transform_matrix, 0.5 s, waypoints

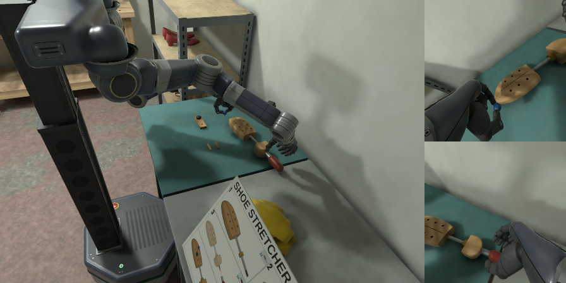R 601 -236 887, -18 39 -90, 98 10 -16, 41, tips 15 18 124, 21 74 125, 4 75 125, -13 75 121, -28 77 110. L 512 50 875, 0 1 -100, -99 -11 0, 5, tips 18 -32 107, 18 -60 108, 6 -45 62, -10 -42 56, -22 -42 51. Base. Camera 89 -847 1556, 29 70 -65, 94 -35 4
right matrix: -0.026 0.983 -0.182 0.601 0.915 0.097 0.393 -0.236 0.404 -0.156 -0.901 0.887; gripper: 0.041; thumb: 0.015 0.018 0.124; index: 0.021 0.074 0.125; middle: 0.004 0.075 0.125; ring: -0.013 0.075 0.121; little: -0.028 0.077 0.110
left matrix: 0.105 -0.994 -0.004 0.512 -0.994 -0.105 0.008 0.050 -0.008 0.003 -1.000 0.875; gripper: 0.005; thumb: 0.018 -0.032 0.107; index: 0.018 -0.060 0.108; middle: 0.006 -0.045 0.062; ring: -0.010 -0.042 0.056; little: -0.022 -0.042 0.051
base: 0.000 0.000 0.000

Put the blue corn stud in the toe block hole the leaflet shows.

right matrix: -0.026 0.983 -0.182 0.601 0.914 0.097 0.393 -0.236 0.404 -0.156 -0.901 0.888; index: 0.021 0.075 0.125; little: -0.028 0.077 0.109
left matrix: 0.107 -0.994 0.004 0.593 -0.994 -0.107 0.005 0.021 -0.005 -0.004 -1.000 0.860; gripper: 0.000; thumb: 0.018 -0.037 0.104; index: 0.019 -0.052 0.105; middle: 0.006 -0.044 0.063; little: -0.021 -0.041 0.052
